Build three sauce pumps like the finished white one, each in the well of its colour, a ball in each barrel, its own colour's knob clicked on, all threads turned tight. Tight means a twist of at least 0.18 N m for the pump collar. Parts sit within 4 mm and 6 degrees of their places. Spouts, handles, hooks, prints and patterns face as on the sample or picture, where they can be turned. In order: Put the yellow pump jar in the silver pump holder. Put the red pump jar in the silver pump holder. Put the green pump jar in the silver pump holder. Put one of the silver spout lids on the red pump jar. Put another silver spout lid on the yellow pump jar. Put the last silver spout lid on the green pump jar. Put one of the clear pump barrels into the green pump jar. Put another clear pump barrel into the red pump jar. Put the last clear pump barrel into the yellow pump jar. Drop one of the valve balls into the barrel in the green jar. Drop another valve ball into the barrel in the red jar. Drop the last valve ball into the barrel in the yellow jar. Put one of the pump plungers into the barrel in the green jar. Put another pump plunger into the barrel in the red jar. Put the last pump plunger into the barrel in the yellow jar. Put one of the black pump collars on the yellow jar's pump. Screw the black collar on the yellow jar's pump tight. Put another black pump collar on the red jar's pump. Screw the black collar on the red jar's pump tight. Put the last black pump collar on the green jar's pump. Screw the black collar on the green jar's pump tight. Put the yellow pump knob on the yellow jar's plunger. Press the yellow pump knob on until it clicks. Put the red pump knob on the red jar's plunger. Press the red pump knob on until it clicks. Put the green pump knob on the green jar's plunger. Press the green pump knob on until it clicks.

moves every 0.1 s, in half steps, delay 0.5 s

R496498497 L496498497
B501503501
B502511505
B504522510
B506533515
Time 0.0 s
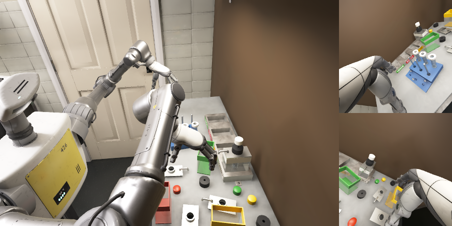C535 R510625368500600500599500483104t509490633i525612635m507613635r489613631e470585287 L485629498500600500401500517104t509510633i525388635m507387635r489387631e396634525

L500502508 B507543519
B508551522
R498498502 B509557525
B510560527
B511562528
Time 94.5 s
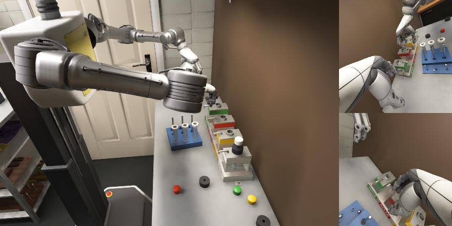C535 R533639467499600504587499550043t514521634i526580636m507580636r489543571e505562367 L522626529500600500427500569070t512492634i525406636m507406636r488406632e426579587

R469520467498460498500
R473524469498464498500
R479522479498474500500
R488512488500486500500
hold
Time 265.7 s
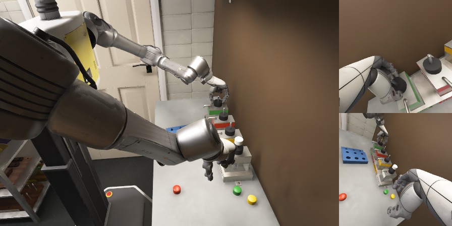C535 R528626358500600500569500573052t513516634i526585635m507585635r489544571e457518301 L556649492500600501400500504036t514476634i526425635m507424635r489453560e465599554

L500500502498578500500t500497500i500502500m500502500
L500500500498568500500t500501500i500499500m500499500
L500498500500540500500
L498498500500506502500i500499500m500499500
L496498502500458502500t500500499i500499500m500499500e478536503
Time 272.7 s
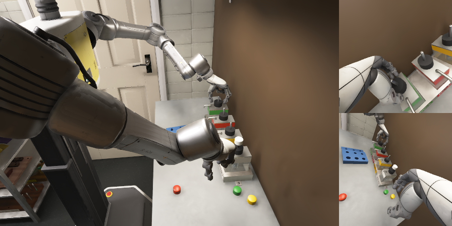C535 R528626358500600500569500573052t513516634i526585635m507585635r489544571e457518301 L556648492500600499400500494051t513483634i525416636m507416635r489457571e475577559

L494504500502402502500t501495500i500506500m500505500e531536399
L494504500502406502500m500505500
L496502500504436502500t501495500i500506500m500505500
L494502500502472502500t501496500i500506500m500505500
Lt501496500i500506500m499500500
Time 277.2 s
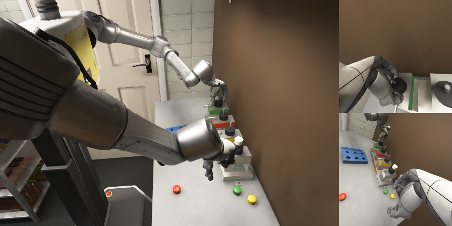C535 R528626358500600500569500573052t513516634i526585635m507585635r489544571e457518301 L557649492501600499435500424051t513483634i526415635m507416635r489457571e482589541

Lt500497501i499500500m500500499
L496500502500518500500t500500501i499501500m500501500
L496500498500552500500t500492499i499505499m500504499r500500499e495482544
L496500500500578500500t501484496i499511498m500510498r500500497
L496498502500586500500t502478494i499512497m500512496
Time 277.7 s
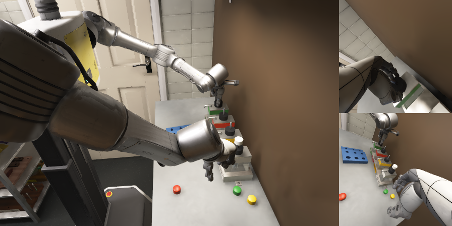C535 R528626358500600500569500573052t513516634i526585635m507585635r489544571e457518301 L556649491500600500483500401039t514478634i526422636m507422635r489457571e486594526

L494498504500586500500t501478494r500500497e478466577
L496498504498586500500t502477494i499513497m499512496r500500497
L496498504498586500500t502477494r500500497
L496498504498586500500t501478494r500499497e472462567
L498498502498588500500t501478494r500499497
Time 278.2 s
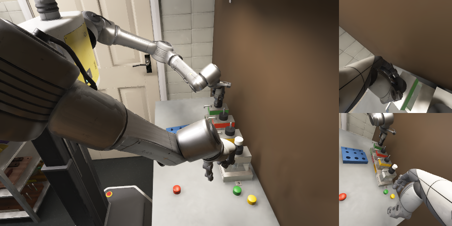C535 R528626358500600500569500573052t513516634i526585635m507585635r489544571e457517301 L556649491500600500441500419037t514476634i526423635m507423635r489457568e483590538

L498498502498588500500t501478494r500499497
L498498504498586500500t501478494r500499497e487450542
L498498504498586500500t501478494
L498500504498586500500t501478494r500499499
L498500502498588502500t501478494r500498499
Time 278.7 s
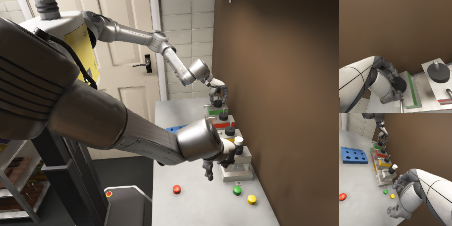C535 R528626358500600500569500573052t513516634i526585635m507585635r489544571e457517301 L556650492500600501402500482036t514476634i526424635m506424635r489456564e476580556

L498498502496578502500t500489498i499507499m500506499r500499500e547396475
L500498500496560500500t500501500i500501500m500500501r500501500
L502498502500544500500i500499500m500499500e548418451
L502498502502540500500e533464461
L498498500500534500500t500499500i500499500m500499500
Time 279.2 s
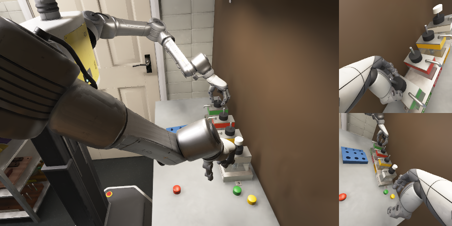C535 R528626358500600500569500573052t513516634i526585635m507585635r489544571e457517301 L556650492499600501417499556036t514475634i527424635m506424635r489454561e477564563

Lt500501500i500499500m500499500
Lt499504500i500495500m500495500r500500501
Lt499506500i499494500m500494500r500501505
Lt499504500m501495500r500501506
Lr500501506
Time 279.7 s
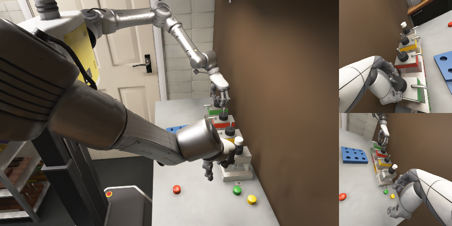C535 R528626358500600500569500573052t513516634i526585635m507585635r489544571e457518301 L557650492500600500448500585040t514478634i527422636m506422635r489455561e485550555

L498498500500494500500r500500506
L500498502502478500500r500500504e508480490
L498496502500466500500
L492496496498462500500r500500501
L490498498498462500500
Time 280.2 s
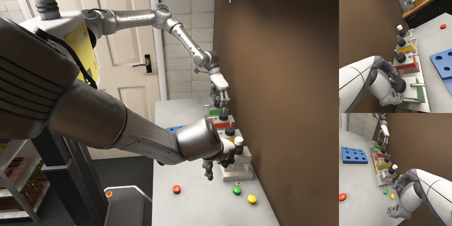C535 R528626358500600500569500573052t513516634i526585635m507585635r489544571e457518301 L556650492500600500450500587051t513483634i526416636m507416635r489456567e485550555

L492500500500448498500
L496498502500424498500
L498496502500406498500e470596505
L500494502500402498500
L500494500500402498500
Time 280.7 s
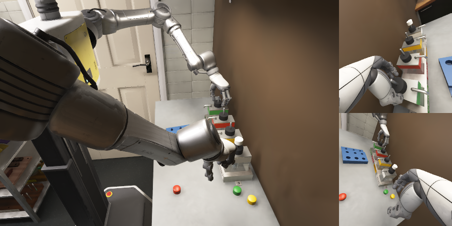C535 R528626358500600500569500573052t513516634i526585635m507585635r489544571e457518301 L556649491499600500429499570051t513483634i526416636m507416635r489456571e482553559

L496498498500402498500
L496500498502400500500e530550433
L496502500502402500500
L498500498502402500500
L496504498502402502500e537540407
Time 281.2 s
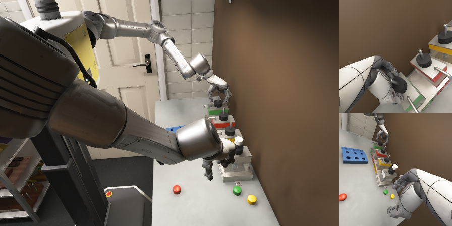C535 R528626358500600500569500573052t513516634i526585635m507585635r489544571e457518301 L557648492499600499400499501051t513483634i526416636m507416635r489456571e476574560

L496504498502402502500t501497500i500504500m500503500
L496504500502402502500t501495500i500505500m500505500
L494502500502422502500i500505500m500505500
L494502500502458502500t501496500i500506500m500505500
L494500500502486502500t501496500i500506500m500505500e511496478
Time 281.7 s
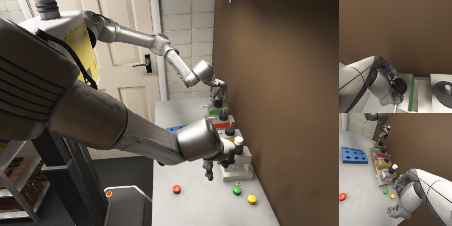C535 R528626358500600500569500573052t513516634i526585635m507585635r489544571e457518301 L557649492501600498435499424051t513483634i526416636m507416635r489456571e483586542

Li500501500m499500500
L496498502500518502500i499502499m500502499
L496500500500552500500t501488497i499507498m500506498r500500498
L494500500500578500500t501480495i499512497m500510497r500500497
L494498502500588500500t501478495m500511497r500500497e480468577
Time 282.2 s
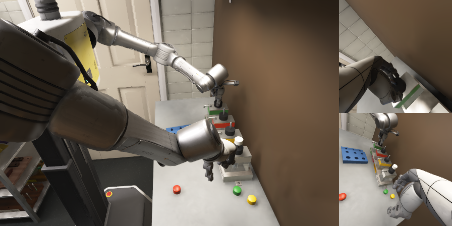C535 R528626358500600500569500573052t513516634i526585635m507585635r489544571e457518301 L557650491501600500483500401039t514478634i526423636m507422635r489456571e487592527

L496498504498588500500t501479495i498513498m500512497r500500497
L496498504498586500500t501480495r500500497
L496500504498586500500t501479494i498512497r500500497e474464569
L496500504498586500500t501479495r500499497
L496500504498586500500t501479495r500499497
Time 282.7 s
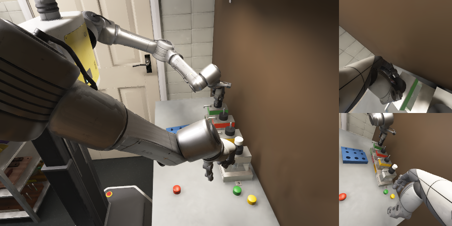C535 R528626358500600500569500573052t513516634i526585635m507585635r489544571e457517301 L556650491500600501441501419036t514475634i526424635m507423635r489456568e484588539

L498500504498586500500t501479494r500499497e478458549
L498500504498588500500t501479494r500499497
L498500504498586500500t501479494
L498502504498586500500t501479494r500499499e512432512
L498502502498586502500t501479495r500499499
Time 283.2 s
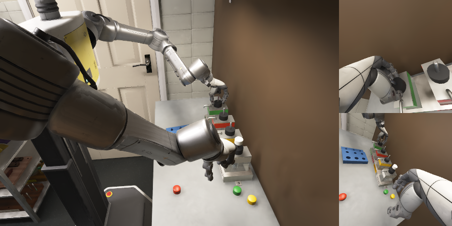C535 R528626358500600500569500573052t513516634i526585635m507585635r489544571e457518301 L556650491500600501402500482035t514475634i526424635m507423635r489455564e477578556

L500500504498574502500t500489498i499506499m500505498
L500500502498552500500t500500501i500500501m500501500r500501500
L500500502500534500500t500501500i500499500m500499500r500501501
L500500502500528500500e548428443
L502500504500526500500t500500499i500499499m500499500
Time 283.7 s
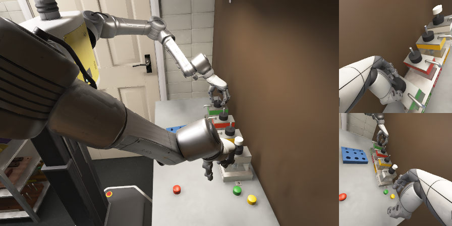C535 R528625358500600500569500573052t513516634i526585635m507585635r489544571e457518301 L556650492500600501417499556035t514475633i526424635m507423635r489454561e478561562

L500498500502526500500i500499500m500498500e517492477
L494498494500522500500t499504500i500495500m500494500
L494496498500514500500t499505500i500494500m500494500r500501505
Lt499505500r500502507
Lt500502500r500502507
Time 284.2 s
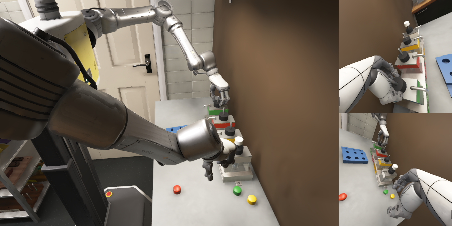C535 R528626358500600500569500573052t513516634i526585635m507585635r489544571e457518301 L557650492500600500441500581040t514478634i526422635m506422635r489455561e488543552

Lr500501505
Lt500499500r500500503
Le496526506
Lr500500501e488542516
Le479550521
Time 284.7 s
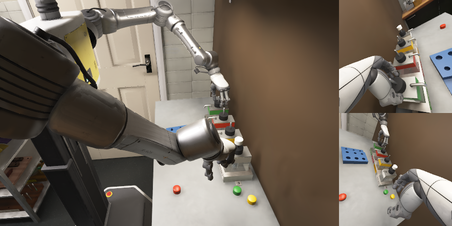C535 R528625358500600500569500573052t513516634i526585635m507585635r489544571e457517301 L557650492500600500451500587052t513484634i526416635m507416635r489457568e487546553

L496498504500494500500e484538515
L498498504500476500500e490510510
L496498500500458500500
L494496496500452500500
L490500496498444500500
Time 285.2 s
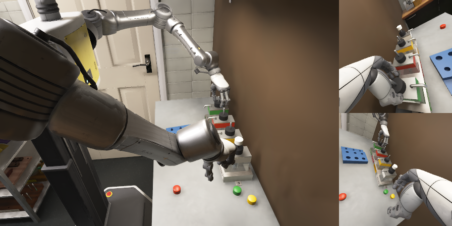C535 R528626358500600500569500573052t513516634i526585635m507585635r489544571e457517301 L557650491500600500451500587051t513483634i526416635m507416635r489457571e485552556

L494498500498426498500
L498496504500410498500
L500494502500402498500e487584482
L498494500500400498500
L498498498502400498500e520558449
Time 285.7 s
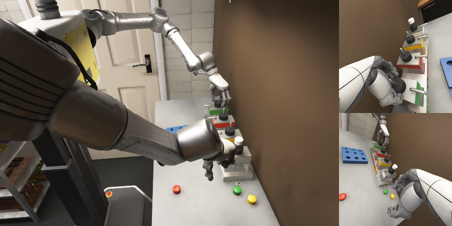C535 R528626358500600500569500573052t513516634i526585635m507585635r489544571e457518301 L556650491499600501424499565051t513483634i526416635m506416635r489457571e479560561

L498500498502402498500
L496500498502402500500
L496500498502402500500e537542413
L496502498502402502500
L496502498502402502500t500497500i500502500m500503500
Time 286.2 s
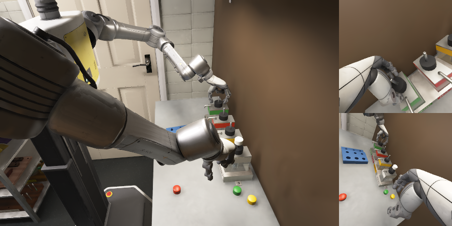C535 R528626358500600500569500573052t513516634i526585635m507585635r489544571e457518301 L556649492500600499401499487051t513483634i526416635m506416635r489457571e475580557

L496504498502402502500t501495500i500505500m500505500e531532395
L496504498504416502500
L496502498502452502500t501496500i500504500m500505500
L494500500502484502500i500504500m500505500
L494498502500496502500t500497500i499500500m501500500
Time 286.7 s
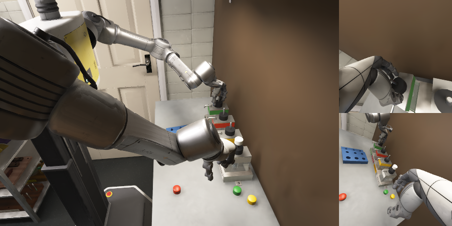C535 R528626358500600500569500573052t513516634i526585635m507585635r489544571e457518301 L557649492501600498446499416050t513482634i526416635m506416635r489457571e482592537

L496498502500510502500t500501500i499500500m500501500
L496498500500542500500t501488498i499505499m500506498r500500499
L496498500500568500500t502473493i499514497m499515495r500500497e488478562
L494500502500578500500t504460485i498521494m499521492
L496498504500578500500t504462486i498521494r500500497
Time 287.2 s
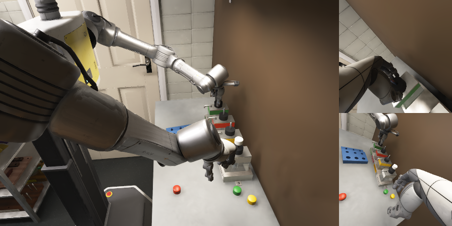C535 R528626358500600500569500573052t513516634i526585635m507585635r489544571e457518301 L556650491500600500483500401040t514478634i526422635m507422636r489457571e485595526

L496498502498578500500t504461485i498522494m500521492r500500497e480468571
L496498502498578500500t504462485r500500497
L496500502498578500500t504461485r500500497
L498500504498580500500t504461485r500499497
L498500504498580500500t504461485r500499497e478460555
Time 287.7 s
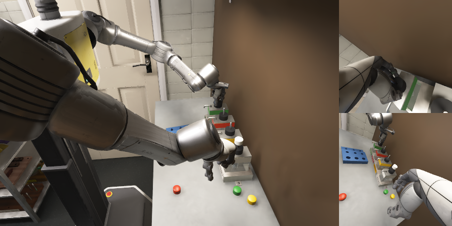C535 R528626358500600500569500573052t513516634i526585635m507585635r489544571e457518301 L556650491500600501436500423035t515474633i526423635m506423635r489457568e482590539

L498500502498578500500t504461485
L498500500498578500500t504461485r500499498
L500500502498566500500t504461485
L500500502498538498500t504461485r500499499
Lt504461484r500498499
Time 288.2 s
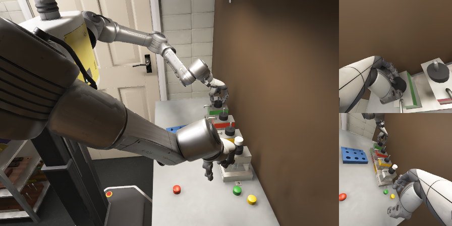C535 R528626358500600500569500573052t513516634i526585635m507585635r489544571e457518301 L556650492500600501402500482035t515474634i527423635m507424635r489456563e476581556

L498500500498502500500t504461484
Lt505461484
Lt505461485
L498500500500506500500t505461485
L498500500500522500500t505461485e508480500
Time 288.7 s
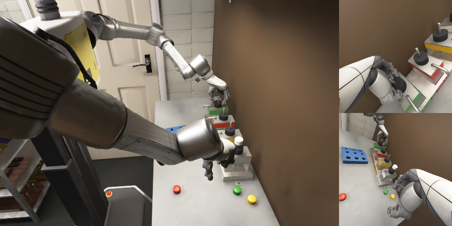C535 R528626358500600500569500573052t513516634i526585635m507585635r489544571e457518301 L556650492500600501403500526035t514475634i527424635m507424635r489454561e474574562

L498500500500534500500t505460484
L498500502500540500500t505460484
L498500502498536498500t505460484
L500500502498520498500t505460484
Lt505460484
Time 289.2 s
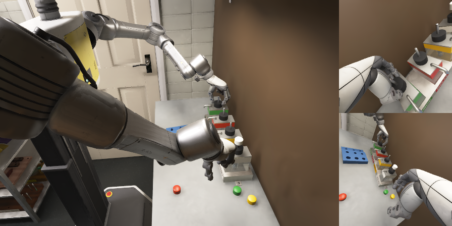C535 R528626358500600500569500573052t513516634i526585635m507585635r489544571e457518301 L556650492500600500405499532035t514475634i527424635m507424635r489453560e474572562

Lt505460484
L498500500500500500500t505460484
Lt505460484
Lt505460484i496521494
L498500500500506500500t505460484
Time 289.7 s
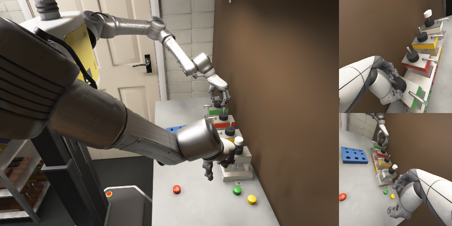C535 R528626358500600500569500573052t513516634i526585635m507585635r489544571e457518301 L556650492500600500415500553035t514475634i527424635m507424635r489453560e476566563

L498500500500522500500t505460484
L498500500500534500500t505460484e531444481
L498500500500540500500t505460484
L498500500500536500500t505460484
Lt505460484
L498500500t505460484
L498500500500502500500t505460484
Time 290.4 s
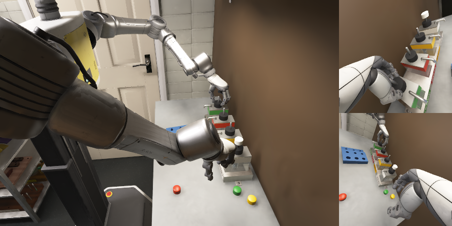C535 R528626358500600500569500573052t513516634i526585635m507585635r489544571e457518301 L556650492500600500421500561035t514475634i525424635m507424635r489453560e478561562

Lt505460484
Lt505460484
L498500500500508500500t505460484e510496488
L498500502500522500500t505460484e519488479
L500500502500536500500t505460484
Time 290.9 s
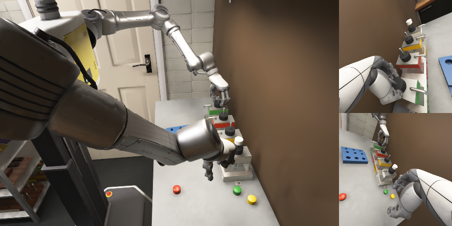C535 R528626358500600500569500573052t513516634i526585635m507585635r489544571e457518301 L557650492500600500434500575035t514475634i525424635m507424635r489453560e483552558

L498500500502548500500t505460485
L496500498500554500500t505460484
L494500498498542502500t505460484m499518493
L494500498498522502500t505460484
Lt505460484
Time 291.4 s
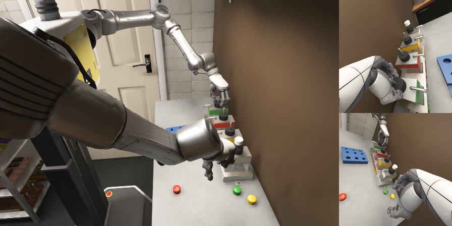C535 R528625358500600500569500573052t513516634i526585635m507585635r489544571e457517301 L557650492500600500442500581035t514475634i525423635m507424635r489453560e485550556

Lt505461484
L496500498500504500500t504464487i499520494m501516494
Lt501483496i500509498m501507498
Lt500501500i499500500m500500501
Li499499500m500499500
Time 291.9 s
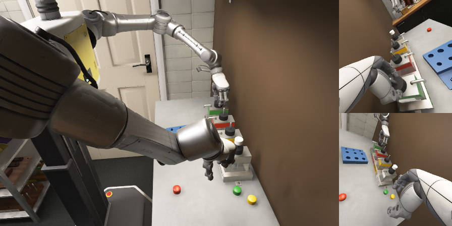C535 R528625359500600500569500573052t513516634i526585635m507585635r489544571e457518301 L557650492500600500468500595034t515474633i524423635m505425635r489453560e484557555

L496500498500502500500
Lt500499500i500499500m500499499
Lt500500499i500498500m500498500
Lt499504500i500494500m500494500r500501502
Lt499507500i501492500m501491500r500502505
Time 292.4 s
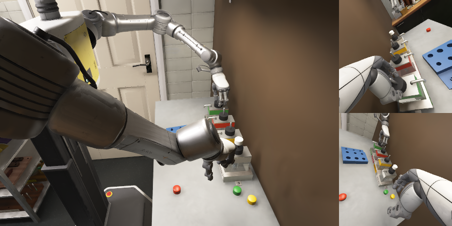C535 R528626358500600500569500573052t513516634i526585635m507585635r489544571e457518301 L557650492500600500468500595038t514477634i524422635m504424636r489453560e485558555

Lt499507500i501495500m502494500r500501506
Lt500502500i501499500r500501506
Lr500501505
R500498506 Lm501500500r500502504
R504500510 Li500501500r500501503
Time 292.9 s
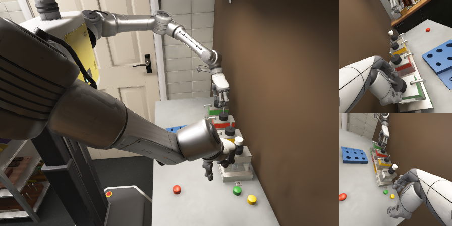C535 R528626358500600500569500573052t513516634i526585635m507585635r489544571e457517301 L557650492500600500469500595048t513482634i524416635m504418635r489454562e485558555

R510500514500500498500
R513500518500500496500
R513500522500500494500e504534492
R515498524502500494500e502542490
R515498522502502496500e502546490
